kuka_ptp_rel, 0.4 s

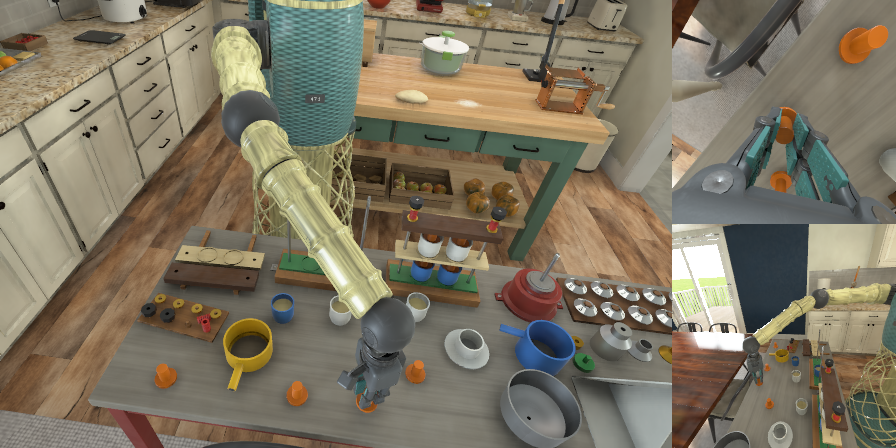R joints 95 0 46 38 -50 -69 -70, 1006 -5 912, 0 0 -100, -99 -15 0, 18. Torso joints 733. Camera 1343 -193 1674, -73 19 -66, 19 98 7

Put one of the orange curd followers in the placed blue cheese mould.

PTP_REL {A1 10.90, A2 6.43, A3 -0.31, A4 20.23, A5 -0.70, A6 3.10, A7 7.32}
GRIP(13.3)
